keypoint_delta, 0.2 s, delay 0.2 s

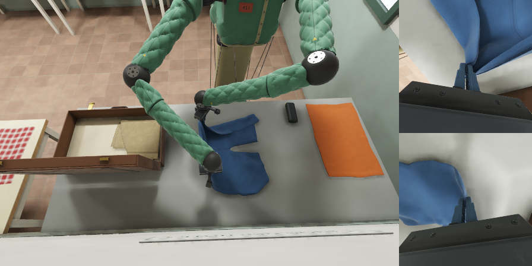R 35 986 240, 0 100 1, -99 0 -11, 5. L 2 987 568, 1 100 0, -54 0 -84, 5. Base. Camera 1894, -2 90 43, 100 2 0

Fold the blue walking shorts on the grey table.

R454546495494501498505501499 L455547495502500503497500495 B500500500
